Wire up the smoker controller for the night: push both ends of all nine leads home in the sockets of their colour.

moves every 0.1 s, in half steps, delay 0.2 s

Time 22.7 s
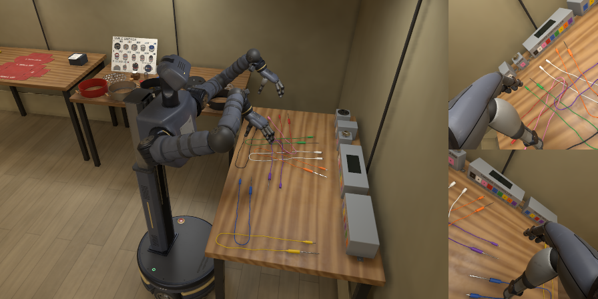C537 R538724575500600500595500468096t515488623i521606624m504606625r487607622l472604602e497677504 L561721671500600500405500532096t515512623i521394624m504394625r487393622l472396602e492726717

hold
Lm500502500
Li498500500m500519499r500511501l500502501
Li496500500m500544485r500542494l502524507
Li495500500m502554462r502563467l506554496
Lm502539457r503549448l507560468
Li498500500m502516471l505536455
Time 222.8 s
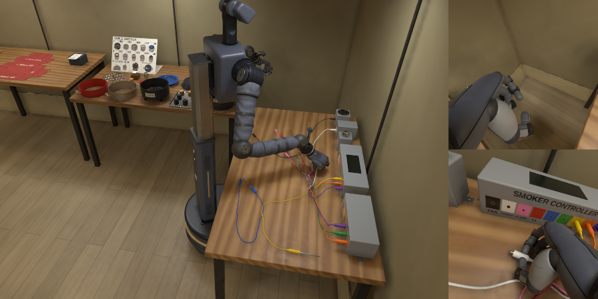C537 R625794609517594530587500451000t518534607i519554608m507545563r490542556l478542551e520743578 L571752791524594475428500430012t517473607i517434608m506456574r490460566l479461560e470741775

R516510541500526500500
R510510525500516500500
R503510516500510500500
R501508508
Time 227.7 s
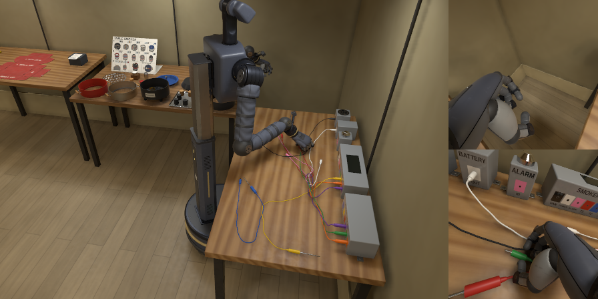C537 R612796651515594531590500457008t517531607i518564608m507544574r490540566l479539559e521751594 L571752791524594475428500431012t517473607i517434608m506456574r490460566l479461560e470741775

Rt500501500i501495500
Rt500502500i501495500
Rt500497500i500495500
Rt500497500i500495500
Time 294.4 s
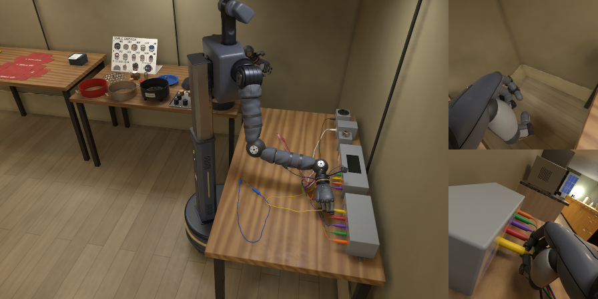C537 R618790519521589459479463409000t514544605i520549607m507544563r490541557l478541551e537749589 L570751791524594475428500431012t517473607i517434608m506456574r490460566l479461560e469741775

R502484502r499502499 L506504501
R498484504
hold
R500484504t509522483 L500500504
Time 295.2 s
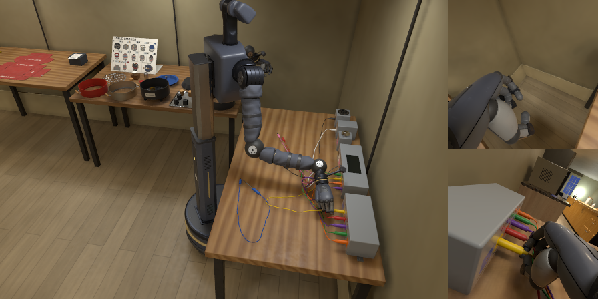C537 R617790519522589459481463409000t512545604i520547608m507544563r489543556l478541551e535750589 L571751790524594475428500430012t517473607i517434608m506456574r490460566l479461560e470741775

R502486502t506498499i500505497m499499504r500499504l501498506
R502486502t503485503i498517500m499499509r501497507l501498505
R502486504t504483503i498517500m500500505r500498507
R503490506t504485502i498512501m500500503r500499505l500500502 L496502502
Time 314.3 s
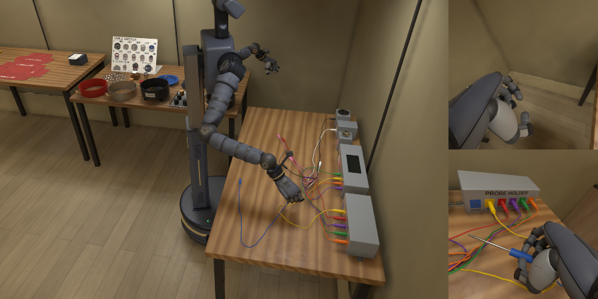C537 R579776528532594510550492414002t518534606i519556608m507545563r490543556l478541551e482727584 L581752798519594471416500445012t517473607i517434608m506456574r490460566l479461560e478741801

R540522524478554496500
R532526537478554498500
R526528538480546500500e580544585
R519526530484538501500e566524560
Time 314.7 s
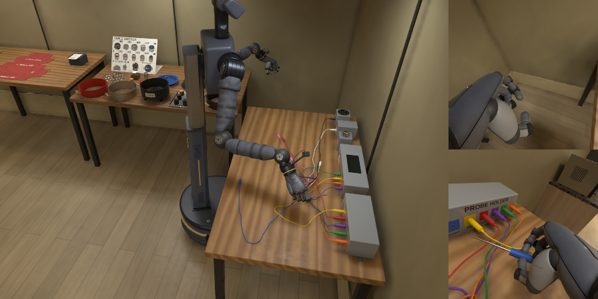C537 R590778529536591481511476403002t518534606i519556608m507545563r490543556l478541551e500746602 L581752798519594471416500445012t517473607i517434608m506456574r490460566l479461560e479741801

R516524519488528501500t500504497i501492496
R515522509492516501500t499502498i500495497
R508512503496508502500t499501499
R502504502m500500501r500500501l501500501
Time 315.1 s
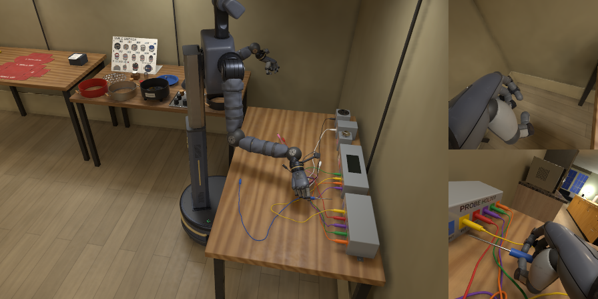C537 R594784534528588461483464408002t518534606i519556608m507545563r490543556l478541551e515753617 L581752798519594471416500445012t517473607i517434608m506456574r490460566l479461560e479741801

hold
Ri501495498
hold
hold
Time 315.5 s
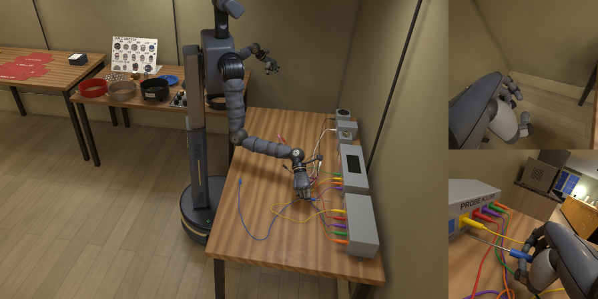C537 R596785535526587458480462409003t517533607i518557608m507545564r490543557l478541552e518753618 L581752798519594471416500445012t517473607i517434608m506456574r490460566l479461560e479741801

R512504497500502500500
R526508494500504500500
R537508493500504500500
R539506492500504500500
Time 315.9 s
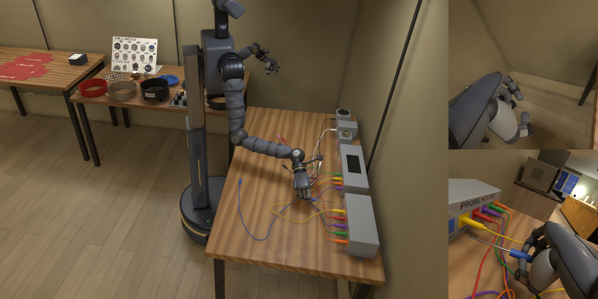C537 R596786534525587458479463410003t517533607i519557608m507545564r490543557l479541552e519753617 L581752798519594471416500445012t517473607i517434608m506456574r490460566l479461560e479741801

R531504493
R518502496500502498500
R510500499
R508498499500500500500
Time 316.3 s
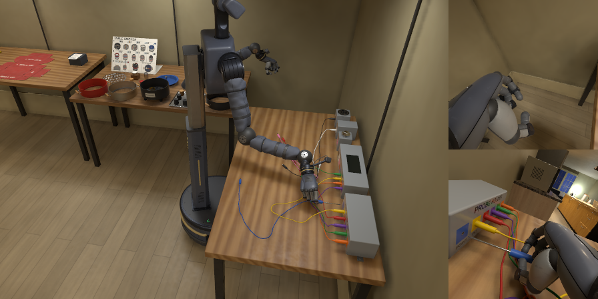C537 R604787533524587458477463410003t517533607i519557608m507545564r490543557l479541552e528751616 L581752798519594471416500445012t517473607i517434608m506456574r490460566l479461560e479741801

R508498499
R506500497
R506500497
R506500499
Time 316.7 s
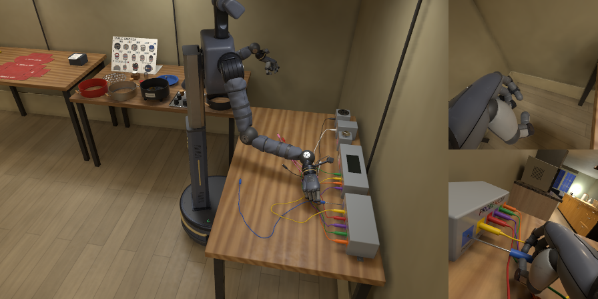C537 R606787532524587457476463410003t517533607i519557608m507545564r490543557l479541552e530750616 L581752798519594471416500445012t517473607i517434608m506456574r490460566l479461560e479741801

R506498499
R506498499
R504500500
hold
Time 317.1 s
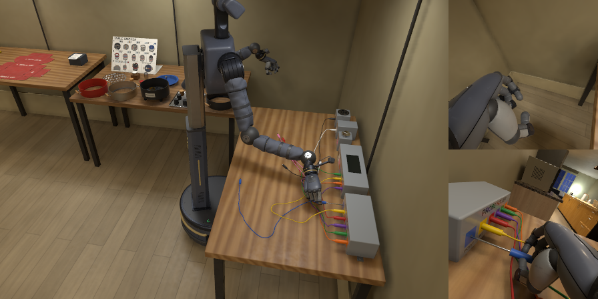C537 R608787532524587457476463410003t517533607i519557608m507545564r490543557l479541552e531750615 L581752798519594471416500445012t517473607i517434608m506456574r490460566l479461560e479741801

hold
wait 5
R500500502t501505497i502492495m500500501r500499501l500500501
R502500504t501509495i502489493
R506500501t501510494i502488492r500500499l500500499
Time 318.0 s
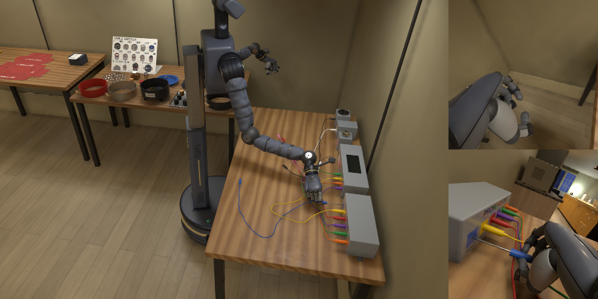C537 R608787532524587457476463410003t517533607i519557608m507545564r490543557l479541552e532750615 L581752798519594471416500445012t517473607i517434608m506456574r490460566l479461560e479741801

R508500499t501511494i503487492m500500499
R516500497
R524500496t502512494i503487493r500501499
R530498495
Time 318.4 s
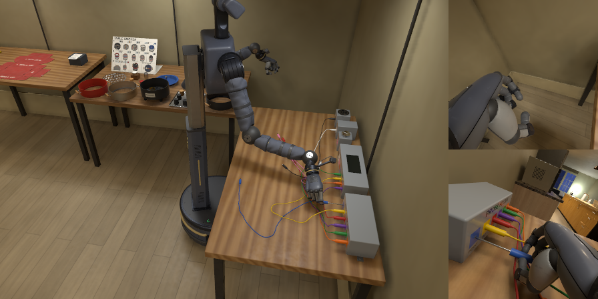C537 R610787532524587457476463410002t517534606i519556608m507545564r490542557l478541551e533749615 L581752798519594471416500445012t517473607i517434608m506456574r490460566l479461560e479741801

R535498493
R541500492
R546500494t502515492i503484491m500501499
R550498493t503517490i504482488
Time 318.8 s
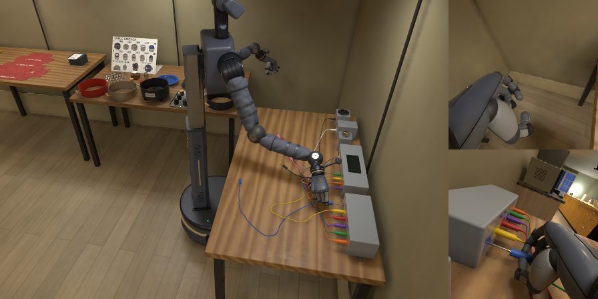C537 R616787530524587457476463410002t517534606i518556608m507545564r490543556l478541551e539746614 L581752798519594471416500445012t517473607i517434608m506456574r490460566l479461560e479741801

R554498493t503520488i504480486 L502502500
R548498498t504522486i505478484
R536496501t504524484i505476482
R526496504t505525483i506475480
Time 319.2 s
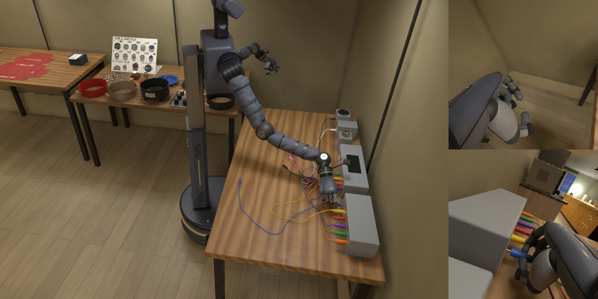C537 R625787529524587457476463410002t517534606i519556608m507546563r490543556l478541551e549740611 L581752798519594471416500445012t517473607i517434608m506456574r490460566l479461560e478741801

R524496504 L502500502
R524496504
hold
hold
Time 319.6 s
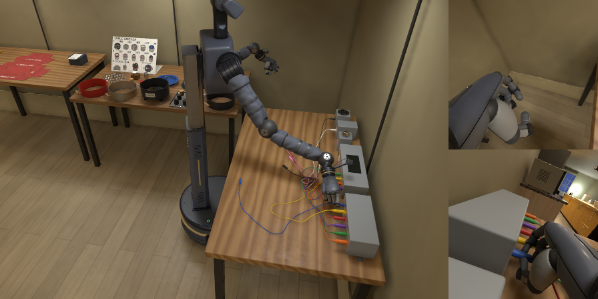C537 R627787528524587457476463410001t515535606i518557609m507546563r490543556l478541551e553737610 L580751798519594471416500445012t517473607i517434608m506456574r490460566l479461560e478741801

hold
R514496503
R506498503
R500500504
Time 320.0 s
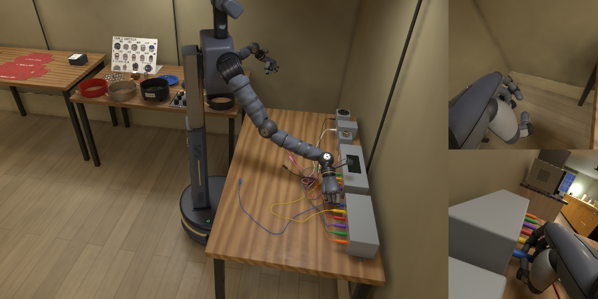C537 R627787528524587457476463410001t515535606i518557609m507546563r490543556l478541551e553737611 L580751798519594471416500445012t517473607i517434608m506456574r490460566l479461560e479741801

R496500504
R496500504 L502502500
hold
hold
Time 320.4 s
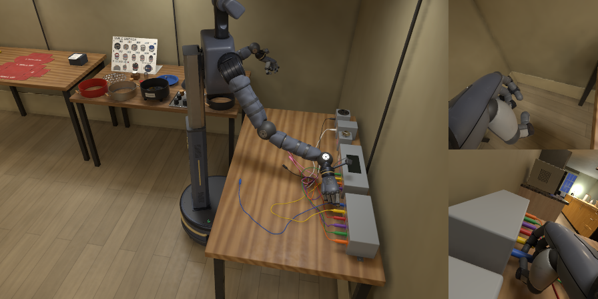C537 R626787529525587457477463410001t516535606i518557609m507546563r490543556l478541551e551739611 L581752798519594471416500445012t517473607i517434608m506456574r490460566l479461560e478741801

R498500504 L500500500
Rt503519488i504480486
Rt501507496i502492496
R502500504t500499500i500501500 L498500502
Rt500498500i499502500
Rt500496500i499503499
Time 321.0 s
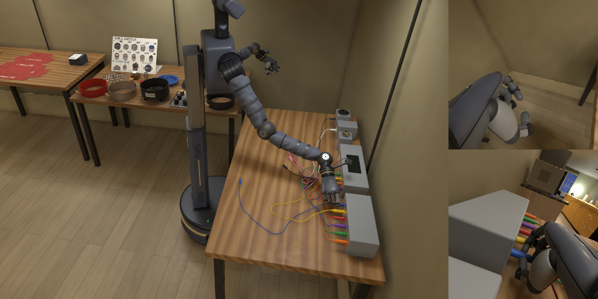C537 R626787529524587457477463410002t517535606i519557609m507546563r490543556l478541551e551739611 L581752798519594471416500445012t517473607i517434608m506456574r490460566l479461560e479741801

Rt500495501i499503499
R498500502t500493501i499509499m500499505r500498503l500500503
R494492505t500497500i499507499m500498507r500499503l500499503
R489484507t501499499i500503499m500498507r500498506l501498506
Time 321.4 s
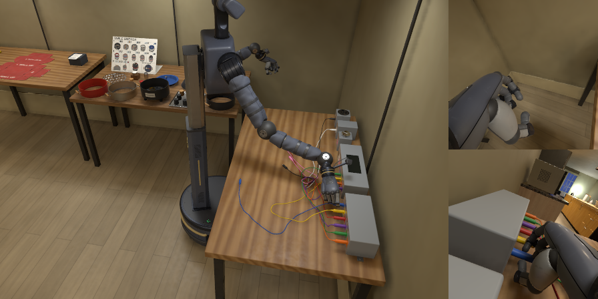C537 R626787529524587457477463410009t516529607i518561609m507545563r490543556l478541551e551739611 L581752798519594471416500445012t517473607i517434608m506456574r490460566l479461560e478741801

R477472512504492500500t501501499m500500506r500499504
R461462518512482499500l500500503
R440458524518472498500m500500503r500500502l500500502e402544501
R424460525524462500500r500500502l500500502
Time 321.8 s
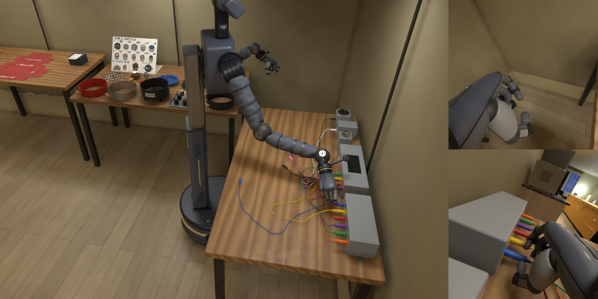C537 R623783531526588461480465408013t517527606i517566608m507544572r490541562l479539557e546743613 L581752798518594471416500445012t517473607i517434608m506456574r490460566l479461560e478741801

R414466526526454502500r500500502
R408472527526450502500r500500502
R402478529526448504500e365488452
R398484531527448506500
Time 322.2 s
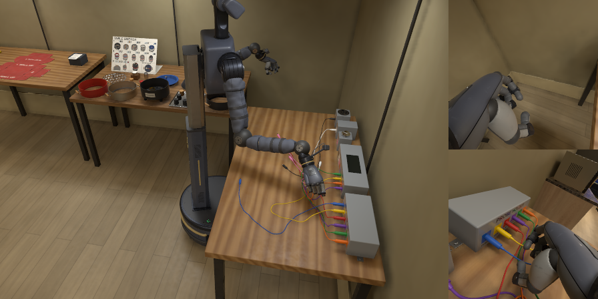C537 R606775538534593486509482402012t517528606i518566608m507543574r490541565l478539559e522750611 L581752798519594471416500445012t517473607i517434608m506456574r490460566l479461560e478741801

R394488532523448508500
R391492534521446508500
R389496536517448508500
R389500536513450507500
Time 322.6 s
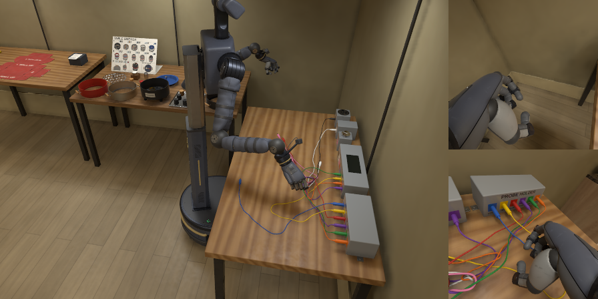C537 R583772547529594516547500412012t517528606i518566608m507543574r490541566l478539559e493746603 L581752798519594471416500445012t517473607i517434608m506456574r490460566l479461560e479741801

R389506536509450505500
R389510536506452503500
R387516537502454500500
R387522539500454498500
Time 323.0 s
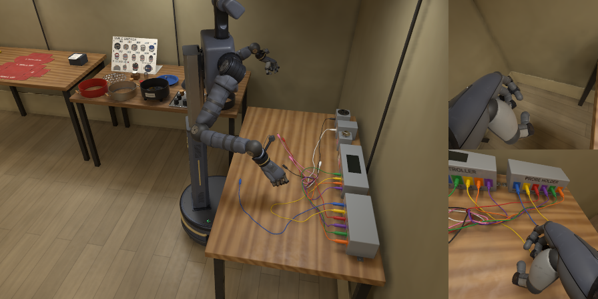C537 R558772556515594531577509437012t517528606i518566608m507543574r490541566l478539559e470735602 L581752798519594471416500445012t517473607i517434608m506456574r490460566l479461560e479741801

R389530538500456496500e446478547
R395538536499458492500
R409542533499462490500
R426542525497468492500
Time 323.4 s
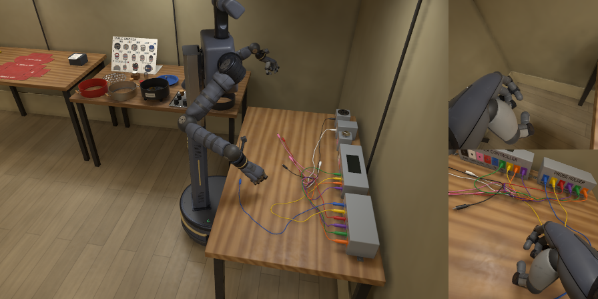C537 R533777565506594534594507466012t517528606i518566608m507543574r490541566l478539559e454728611 L581752798519594471416500445012t517473607i517434608m506456574r490460566l479461560e479741801

R449540517497476494500
R471536511500484496500
R488522505
R496508500
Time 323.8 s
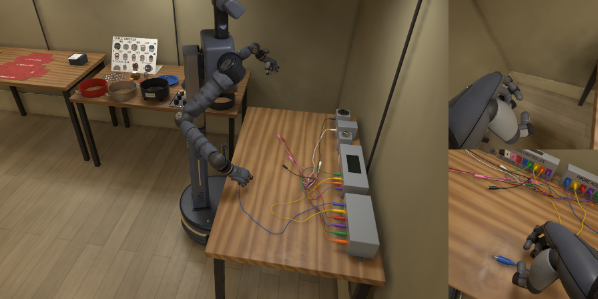C537 R518786570504594534599500487012t517528606i518566608m507543574r490541566l478539559e450727618 L581752798519594471416500445012t517473607i517434608m506456574r490460566l479461560e478741801

hold
R500500500
R500500502
R503506512500498500500
R504512524
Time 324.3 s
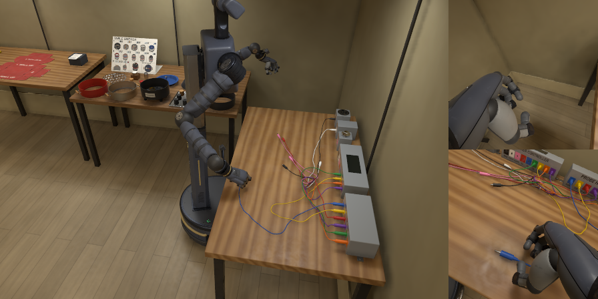C537 R517788571504594534599500489012t517528606i518566608m507543574r490541566l478539559e450727619 L581752798519594471416500445012t517473607i517434608m506456574r490460566l479461560e478741801

R504526526
R504538524500498500500
R501532516
R500520504
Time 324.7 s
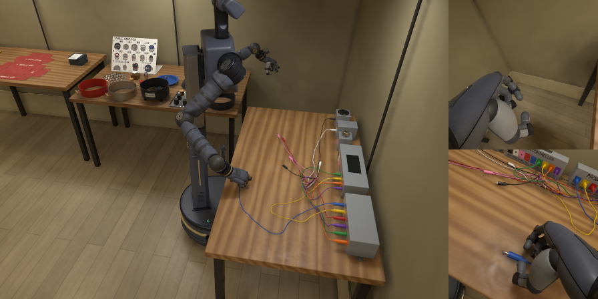C537 R518792575504594534599500490012t517528606i518566608m507543574r490541566l478539559e450729621 L581752798519594471416500445012t517473607i517434608m506456574r490460566l479461560e478741801

R500510500
hold
hold
Rt500505500i500495500
hold
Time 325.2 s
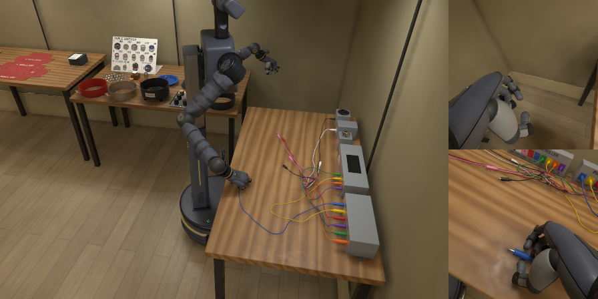C537 R518796577503594534600500490012t518528606i518566607m507543574r490541566l478539559e451730623 L581752798519594471416500445012t517473607i517434608m506456574r490460566l479461560e478741801

Ri501495500
Ri501495500
Ri501495500
Rt500502500i500495500
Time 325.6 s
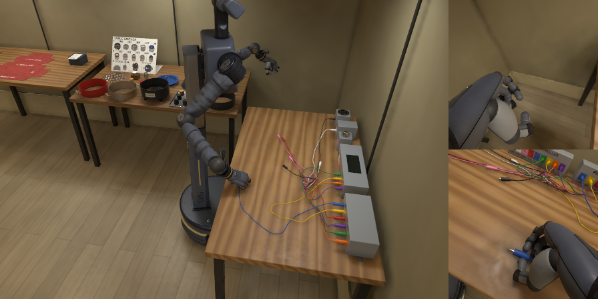C537 R518796577503594534600500490005t518532606i518561608m507543574r490541566l478539559e451730623 L581752798519594471416500445012t517473607i517434608m506456574r490460566l479461560e478741801

Rt500503500i500498500
Rt500501499i500498499
Rt500504497i501496497m500500497r500500498l501500498
Rt501507496i502493495r500500497
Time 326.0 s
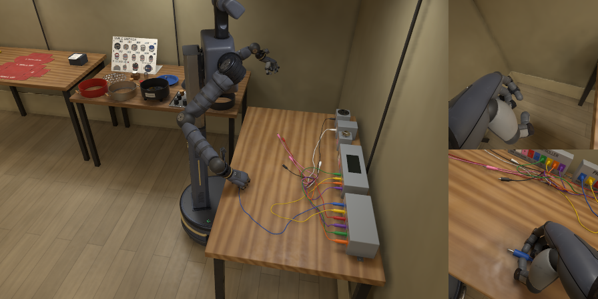C537 R518796577503594534600500490001t518534606i518557608m507543574r490541566l478539559e451730623 L581752798519594471416500445012t517473607i517434608m506456574r490460566l479461560e478741801

Rt501504498i501496497m500500497l501500497
R500500500t500501500i500498499m500500497r500500497
Rm500500497r500500497l500500498
Rm500500497r500500497l500500498
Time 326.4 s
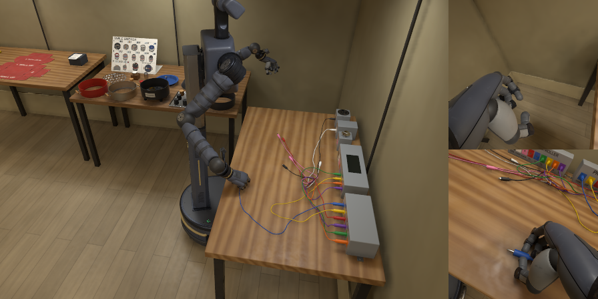C537 R518796577503594534600500490000t518535605i519557607m507543571r490541563l479539557e451730623 L581752798519594471416500445012t517473607i517434608m506456574r490460566l479461560e478741801

Rm500500497r500500497l500500498
R500496500
R502490500m500501498r499501498l500501498
R508476501500504504500t500502499i501496499
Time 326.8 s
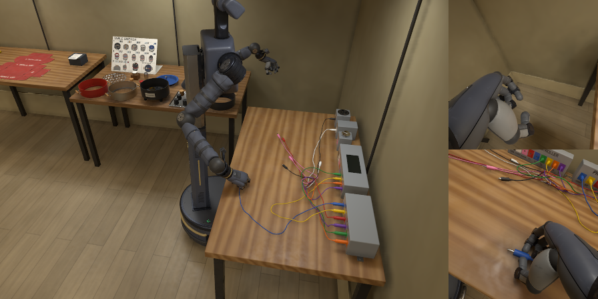C537 R518796577503594534600500490001t518535605i519557607m507543567r490540559l479540554e451730623 L581752798519594471416500445012t517473607i517434608m506456574r490460566l479461560e478741801

R520458502501510510500
R543444506504518518500
R575440511507528528500
R600446515509536529500t500504499i500495498m500500499r500501499l500501499e531510449
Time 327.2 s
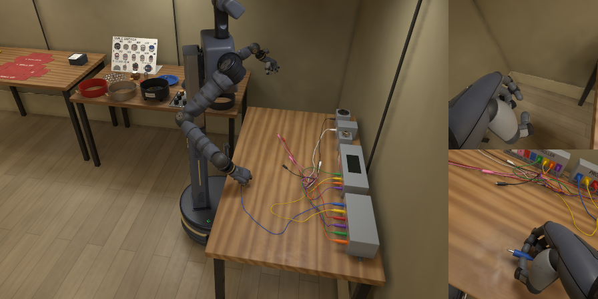C537 R522789577500594535599506485001t518535606i519557608m507544565r490541558l478541553e450728622 L581752798519594471416500445012t517473607i517434608m506456574r490460566l479461560e478741801

R614458516510542525500t500505498i500494497m500500498e556530449
R620470517510546519500i501493497r500501499
R622480519507550513500t501507497i501493496r500501499
R620488521502552504500l500500499
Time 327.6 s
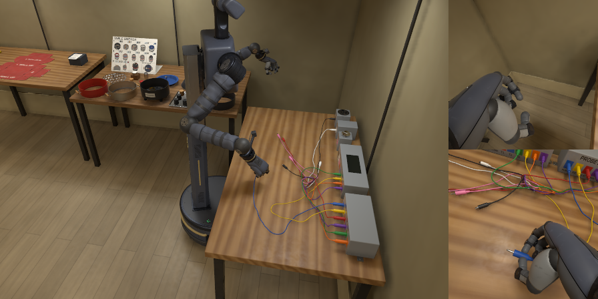C537 R544779581492590542588526460001t517535606i519556608m507544564r490542557l478541552e456730612 L581752798519594471416500445012t517473607i517434608m506456574r490460566l479461560e478741801

R616492521494554497500t501508496i501492495
R610496522487556493500t502509496i502492496m500501499
R605500522481556490500
R597506523475554488500
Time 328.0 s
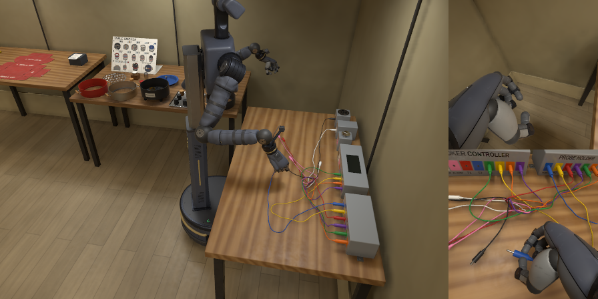C537 R571776585508591542565527429000t517535606i519556608m507544563r490543556l478542551e474741608 L581752798519594471416500445012t517473607i517434608m506456574r490460566l479461560e478741801

R588508522471550487500e575540555
R582510521469548489500e572526536
R578512519465548491500t500508497e577518527
R576516519463548493500t500505498i499495497e588512518
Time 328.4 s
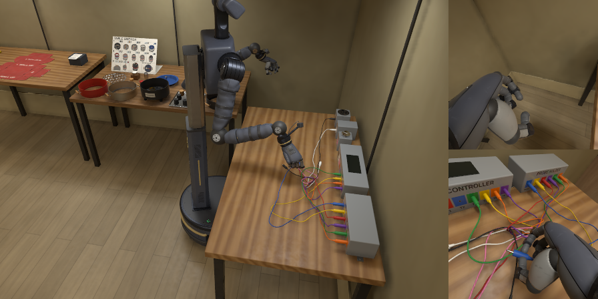C537 R593777589528595517533507406001t518535606i520556608m507545562r490543556l478541551e493753619 L581752798519594471416500445012t517473607i517434608m506456574r490460566l479461560e478741801

R574520519461546496500t500504498i499496498m500500501e600506513
R568520514462542498500t501504498l501500501e602498515
R557518511468534499500m500499501e593494526
R543518506476526500500m500499501r500500501e575494529 L500500500
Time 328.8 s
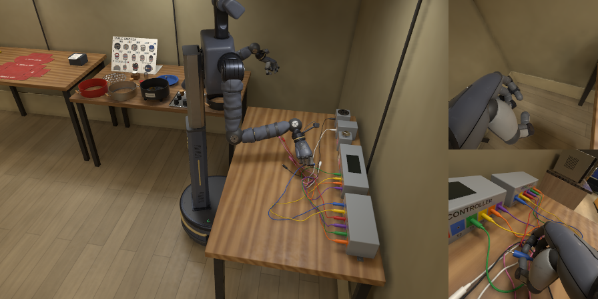C537 R610781592531593480498479402001t517535606i519556608m507545563r490543556l478541551e512755623 L581752798519594471416500445012t517473607i517434608m506456574r490460566l479461560e478741801

R530518503484518499500e556492519
R520514500492510501500e536492503
R508506499496504500500e518496496
hold
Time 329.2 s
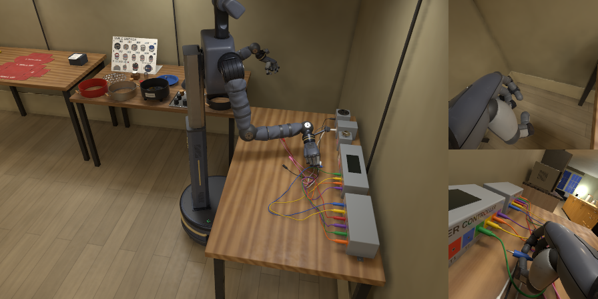C537 R619785592526588459481463409001t517534606i519556608m507544564r490543557l478541552e529754628 L581752798519594471416500445012t517473607i517434608m506456574r490460566l479461560e479741801

hold
R500500500
R506502499
R518504496502502500500
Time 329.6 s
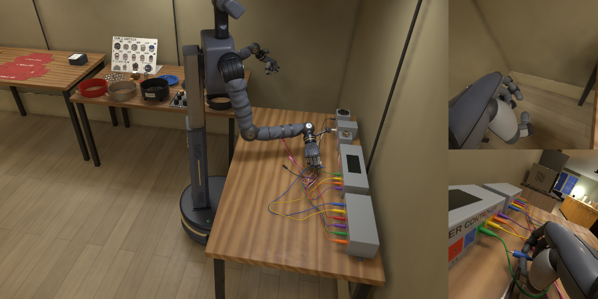C537 R619785592525587458480462410001t517534606i519556608m507544564r490543557l478541552e531753628 L581752798519594471416500445012t517473607i517434608m506456574r490460566l479461560e479741801

R532506495502504500500
R548506494500504498500
R553506491500504498500
R549504491
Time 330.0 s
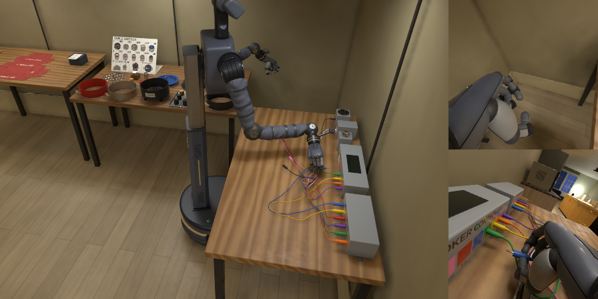C537 R624787591524587458478463410001t517534606i519556608m507544564r490543557l478541552e536752629 L581752798519594471416500445012t517473607i517434608m506456574r490460566l479461560e479741801

R538502495500502500500t501506497i501495497
R524500496t501505498i501495498m500501499r500500499
R514498497t501504498i501496498
R508498497m499500500
